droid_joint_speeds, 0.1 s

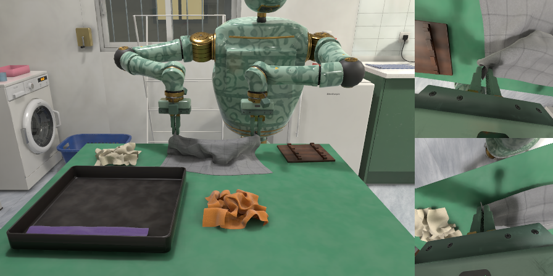R joints 75 76 -78 133 110 -103 89, 354 -316 84, -1 -1 -100, 0 100 -1, 3. L joints 90 9 -94 111 113 -107 -44, 359 -24 85, 0 0 -100, 1 -100 0, 12. Torso joints 282. Base. Camera 1457 -118 479, -93 -7 -36, -7 100 -1

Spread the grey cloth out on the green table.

[-0.35, 0.18, -0.14, 0.23, -0.55, 0.38, -0.05, 0.95, -0.21, -0.04, -0.21, 0.21, -0.34, 0.11, 0.25, 0.94, 0.000, 0.000, 0.000, 0.00]
